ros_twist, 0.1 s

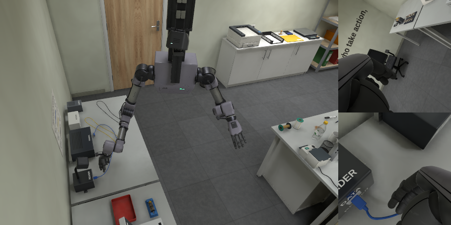R 422 -484 85, 54 5 -84, -71 -51 -49, 28, tips 15 25 125, 22 68 125, 5 68 125, -11 40 66, -27 38 59. L 416 402 427, 14 41 -90, -99 3 -14, 96, tips 15 12 123, 26 -105 124, 5 -106 125, -16 -106 122, -40 -102 103. Base. Camera 1458 -101 1535, -76 4 -65, 1 100 6

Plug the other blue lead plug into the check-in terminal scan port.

right_twist: {linear: {x: 0.011, y: 0.028, z: 0.004}, angular: {x: -0.51, y: 0.46, z: 0.25}}
right_gripper: {position: 0.028}
right_thumb: {thumb_x: 0.000, thumb_y: 0.000, thumb_z: 0.000}
right_index: {index_x: 0.000, index_y: 0.000, index_z: 0.000}
right_middle: {middle_x: 0.000, middle_y: 0.000, middle_z: 0.000}
right_ring: {ring_x: 0.000, ring_y: 0.000, ring_z: 0.000}
right_little: {little_x: 0.000, little_y: 0.000, little_z: 0.000}
left_twist: {linear: {x: 0.000, y: 0.000, z: 0.000}, angular: {x: 0.00, y: 0.00, z: 0.00}}
left_gripper: {position: 0.096}
left_thumb: {thumb_x: 0.000, thumb_y: 0.000, thumb_z: 0.000}
left_index: {index_x: 0.000, index_y: 0.000, index_z: 0.000}
left_middle: {middle_x: 0.000, middle_y: 0.000, middle_z: 0.000}
left_ring: {ring_x: 0.000, ring_y: 0.000, ring_z: 0.000}
left_little: {little_x: 0.000, little_y: 0.000, little_z: 0.000}
cmd_vel: {linear: {x: 0.000, y: 0.000}, angular: {z: 0.00}}
